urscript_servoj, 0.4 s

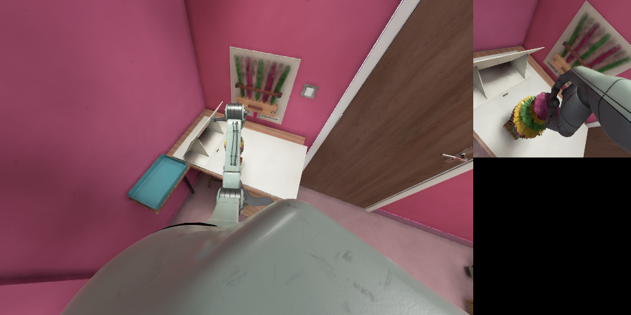R joints 52 31 95 -2 -89 3, 498 -520 361, 1 -1 -100, 56 -83 1, 9, tips 19 36 129, 29 74 130, 8 54 76, -14 52 67. Torso joints 828. Base. Head -49 55. Camera 77 -55 997, 38 -43 -82, -75 -66 0
servoj([0.9127, 0.5491, 1.6637, -0.0334, -1.5569, 0.0483])
rq_move(236)
set_thumb([0.019, 0.036, 0.129])
set_index([0.029, 0.074, 0.130])
set_middle([0.008, 0.054, 0.076])
set_ring([-0.014, 0.052, 0.067])
set_torso([0.828])
set_base([0.000, 0.000, 0.0000])
set_head([-0.8546, 0.9613])

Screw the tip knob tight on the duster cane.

servoj([0.8746, 0.5526, 1.6602, -0.1477, -1.5786, 0.1893])
rq_move(255)
set_thumb([0.030, 0.056, 0.118])
set_index([0.027, 0.056, 0.120])
set_base([0.000, 0.000, 0.0003])
